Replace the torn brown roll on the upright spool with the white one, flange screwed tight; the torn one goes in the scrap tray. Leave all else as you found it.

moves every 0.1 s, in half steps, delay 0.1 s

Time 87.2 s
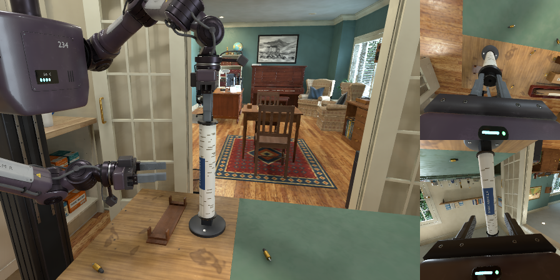C516 R470567406598501519481500598065e376527337 L499532411500600500479500402026e446451468

L499500504500610500500e500508492
L499500504499610501500e500506492
L496500504500608500500e500506492
L496500504500608500500e500506492
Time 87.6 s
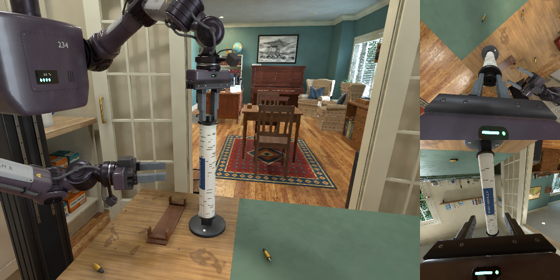C516 R470567406598501519481500598065e376527337 L500532411500600500413500451026e446451468

L499500504500608500500e500506492
L499500504500608500500e499506490
L496500504500608500500e501508490
L496500504500608500500
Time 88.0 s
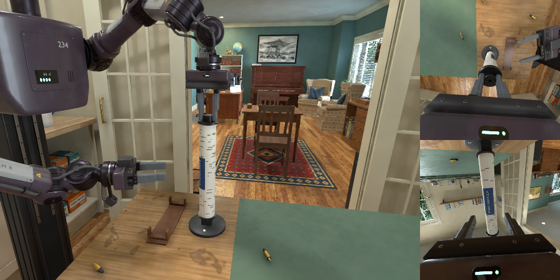C516 R470567406598501519481500598065e376527337 L500532411500600500405500532026e446450468

L499500504501604501500
L497500503501570501500
L496500504500526500500
hold
